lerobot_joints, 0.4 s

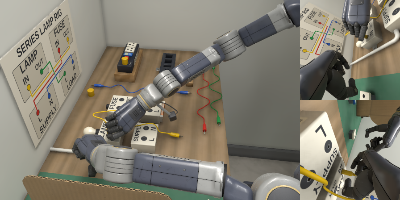R joints 7 51 -70 55 22 -22 -36, 686 46 63, 78 -13 -61, 18 98 2, 16, tips 17 25 106, 17 69 107, 6 43 74, -10 40 66, -21 39 59. L joints 34 58 -63 47 93 -44 -87, 708 202 87, 48 -3 -88, -39 89 -24, 15, tips 17 -26 107, 17 -68 108, 6 -44 75, -10 -40 66, -21 -39 60. Torso joints 588. Base. Camera 467 650 698, 11 -77 -63, -99 -13 -1
{"right_j1.pos": 7.5, "right_j2.pos": 50.5, "right_j3.pos": -70.0, "right_j4.pos": 55.1, "right_j5.pos": 22.2, "right_j6.pos": -21.9, "right_j7.pos": -36.2, "right_grip.pos": 17, "right_thumb_x.pos": 17.4, "right_thumb_y.pos": 25.3, "right_thumb_z.pos": 106.4, "right_index_x.pos": 17.0, "right_index_y.pos": 69.2, "right_index_z.pos": 107.4, "right_middle_x.pos": 6.2, "right_middle_y.pos": 43.5, "right_middle_z.pos": 73.8, "right_ring_x.pos": -10.1, "right_ring_y.pos": 40.4, "right_ring_z.pos": 66.4, "right_little_x.pos": -21.2, "right_little_y.pos": 39.3, "right_little_z.pos": 59.4, "left_j1.pos": 34.1, "left_j2.pos": 58.0, "left_j3.pos": -63.0, "left_j4.pos": 47.0, "left_j5.pos": 93.2, "left_j6.pos": -43.8, "left_j7.pos": -86.7, "left_grip.pos": 16, "left_thumb_x.pos": 17.1, "left_thumb_y.pos": -25.8, "left_thumb_z.pos": 106.7, "left_index_x.pos": 17.1, "left_index_y.pos": -67.7, "left_index_z.pos": 107.8, "left_middle_x.pos": 6.2, "left_middle_y.pos": -43.8, "left_middle_z.pos": 74.6, "left_ring_x.pos": -10.1, "left_ring_y.pos": -39.9, "left_ring_z.pos": 65.6, "left_little_x.pos": -21.5, "left_little_y.pos": -38.8, "left_little_z.pos": 60.1, "t1.pos": 587.9, "forward.pos": 0.0, "left.pos": 0.0, "turn_left.pos": 0.0}

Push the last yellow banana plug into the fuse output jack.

{"right_j1.pos": 24.5, "right_j2.pos": 50.5, "right_j3.pos": -75.2, "right_j4.pos": 67.8, "right_j5.pos": 36.9, "right_j6.pos": -24.4, "right_j7.pos": -42.4, "right_grip.pos": 16, "right_thumb_x.pos": 17.2, "right_thumb_y.pos": 25.5, "right_thumb_z.pos": 106.3, "right_index_x.pos": 16.5, "right_index_y.pos": 68.8, "right_index_z.pos": 107.3, "right_middle_x.pos": 6.2, "right_middle_y.pos": 43.7, "right_middle_z.pos": 74.1, "right_ring_x.pos": -9.8, "right_ring_y.pos": 40.5, "right_ring_z.pos": 65.8, "right_little_x.pos": -20.9, "right_little_y.pos": 39.3, "right_little_z.pos": 59.4, "left_j1.pos": 35.5, "left_j2.pos": 56.7, "left_j3.pos": -69.2, "left_j4.pos": 59.0, "left_j5.pos": 86.6, "left_j6.pos": -46.9, "left_j7.pos": -75.5, "left_grip.pos": 16, "left_thumb_x.pos": 17.2, "left_thumb_y.pos": -26.2, "left_thumb_z.pos": 106.7, "left_index_x.pos": 17.6, "left_index_y.pos": -67.6, "left_index_z.pos": 107.5, "left_middle_x.pos": 6.2, "left_middle_y.pos": -43.9, "left_middle_z.pos": 74.8, "left_ring_x.pos": -10.2, "left_ring_y.pos": -39.9, "left_ring_z.pos": 65.4, "left_little_x.pos": -21.2, "left_little_y.pos": -38.8, "left_little_z.pos": 60.3, "t1.pos": 588.1, "forward.pos": 0.0, "left.pos": -0.1, "turn_left.pos": 0.0}
